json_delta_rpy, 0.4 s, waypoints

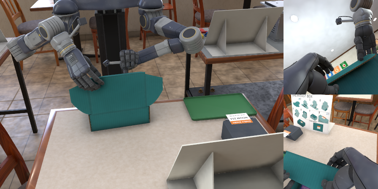R 588 -48 965, -26 55 -80, 97 15 -21, 36, tips 17 18 124, 21 68 125, 4 70 125, -12 72 122, -27 70 109. L 517 51 959, 97 -4 -22, -22 0 -97, 36, tips 15 -21 124, 21 -72 125, 4 -72 125, -13 -72 122, -27 -75 109. Base. Camera 1527 30 1428, -86 7 -50, 10 99 -4

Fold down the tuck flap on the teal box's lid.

{"right": {"position": {"x": 2.4, "y": -0.9, "z": -10.4}, "rotation": {"roll": 0.4, "pitch": -4.5, "yaw": 0.0}, "grip": 0.19, "thumb": {"thumb_x": -1.2, "thumb_y": 6.4, "thumb_z": -0.7}, "index": {"index_x": -0.1, "index_y": -1.6, "index_z": -0.3}, "middle": {"middle_x": 0.0, "middle_y": -0.8, "middle_z": -0.2}, "ring": {"ring_x": -0.1, "ring_y": -0.6, "ring_z": -0.4}, "little": {"little_x": 0.0, "little_y": -0.6, "little_z": -0.1}}, "left": {"position": {"x": -29.9, "y": -13.7, "z": -20.8}, "rotation": {"roll": 0.4, "pitch": 12.8, "yaw": 0.0}, "thumb": {"thumb_x": 0.0, "thumb_y": 0.1, "thumb_z": 0.1}, "index": {"index_x": 0.0, "index_y": 0.1, "index_z": 0.0}, "middle": {"middle_x": 0.1, "middle_y": -0.1, "middle_z": 0.0}, "ring": {"ring_x": -0.5, "ring_y": 0.7, "ring_z": -0.1}, "little": {"little_x": 0.1, "little_y": 0.1, "little_z": 0.1}}, "base": {"forward": 0.1, "left": 0.1, "turn_left": 0.0}}
